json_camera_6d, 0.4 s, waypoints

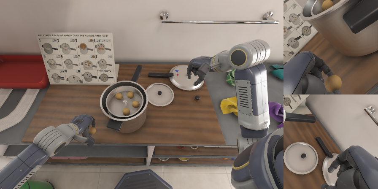R 216 -63 583, 0 58 81, -40 -75 53, 14, tips 15 26 125, 15 67 125, 7 44 74, -10 40 66, -21 39 60. L -237 168 649, 0 57 82, -18 81 -56, 16, tips 15 -25 124, 15 -68 125, 7 -43 69, -10 -40 61, -21 -40 55. Base. Head -9 54. Camera 694, 0 -58 -81
{"right": {"position": [0.216, -0.063, 0.583], "rotation": [-0.918, 0.321, -0.234, -0.397, -0.747, 0.533], "gripper": 0.014, "thumb": [0.015, 0.026, 0.125], "index": [0.015, 0.067, 0.125], "middle": [0.007, 0.044, 0.074], "ring": [-0.010, 0.040, 0.066], "little": [-0.021, 0.039, 0.060]}, "left": {"position": [-0.237, 0.168, 0.649], "rotation": [0.983, 0.149, -0.105, -0.182, 0.811, -0.556], "gripper": 0.016, "thumb": [0.015, -0.025, 0.124], "index": [0.015, -0.068, 0.125], "middle": [0.007, -0.043, 0.069], "ring": [-0.010, -0.040, 0.061], "little": [-0.021, -0.040, 0.055]}, "base": [0.000, 0.000, 0.000], "head": [-0.148, 0.951]}

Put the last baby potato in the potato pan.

{"right": {"position": [0.217, -0.063, 0.583], "rotation": [-0.918, 0.321, -0.234, -0.397, -0.747, 0.533], "gripper": 0.014, "thumb": [0.015, 0.026, 0.125], "index": [0.015, 0.067, 0.125], "middle": [0.007, 0.044, 0.074], "ring": [-0.010, 0.040, 0.066], "little": [-0.021, 0.039, 0.060]}, "left": {"position": [-0.236, 0.147, 0.620], "rotation": [0.981, 0.161, -0.106, -0.193, 0.811, -0.552], "gripper": 0.002, "thumb": [0.016, -0.033, 0.123], "index": [0.016, -0.061, 0.124], "middle": [0.007, -0.043, 0.065], "ring": [-0.010, -0.040, 0.058], "little": [-0.021, -0.040, 0.053]}, "base": [0.000, 0.000, -0.001], "head": [-0.146, 0.951]}
